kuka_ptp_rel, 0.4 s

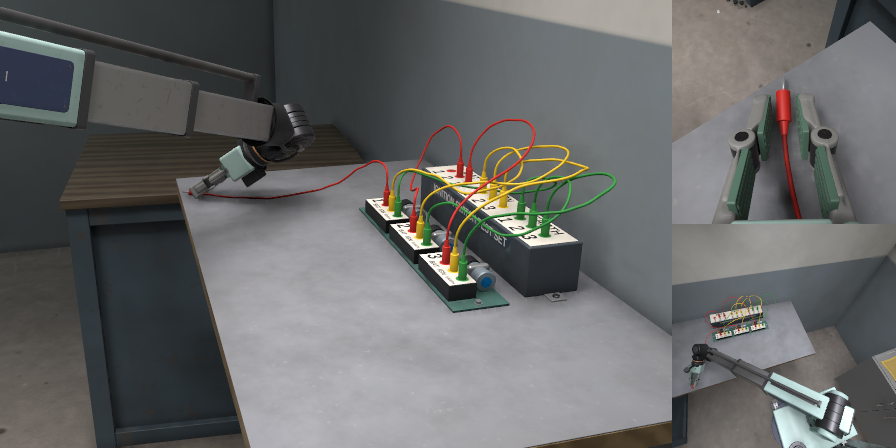R joints -42 73 180 179 53 -91 68, 473 628 19, -69 45 -57, 55 84 0, 19. Torso joints 703. Base. Camera 343 -805 478, 25 90 -35, 96 -27 0

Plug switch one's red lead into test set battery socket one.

PTP_REL {A1 0.04, A2 -0.01, A3 0.1, A4 0.1, A5 0.09, A6 -0.03, A7 -0.04}
GRIP(9.8)
